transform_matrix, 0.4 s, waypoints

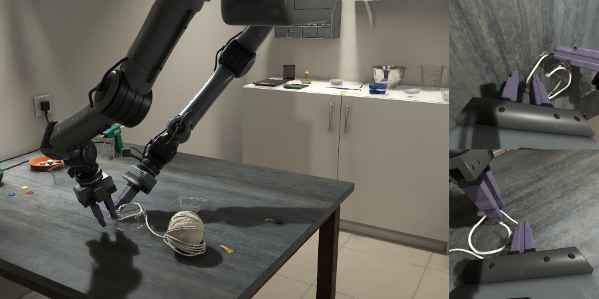R 429 157 36, 27 70 -66, 94 -34 2, 0. L 397 234 36, -8 -28 -96, -37 -88 29, 26. Base. Camera -529 1090 592, 51 -81 -29, -85 -53 -2
right matrix: 0.205 0.942 0.266 0.429 0.631 -0.335 0.700 0.157 0.748 0.025 -0.663 0.036; gripper: 0.000
left matrix: 0.925 -0.372 -0.079 0.397 -0.379 -0.883 -0.277 0.234 0.033 0.286 -0.958 0.036; gripper: 0.026
base: 0.000 0.000 0.000

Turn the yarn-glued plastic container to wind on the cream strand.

right matrix: 0.205 0.942 0.267 0.429 0.631 -0.335 0.699 0.157 0.748 0.025 -0.663 0.036
left matrix: 0.925 -0.372 -0.079 0.398 -0.379 -0.883 -0.277 0.238 0.033 0.286 -0.958 0.066
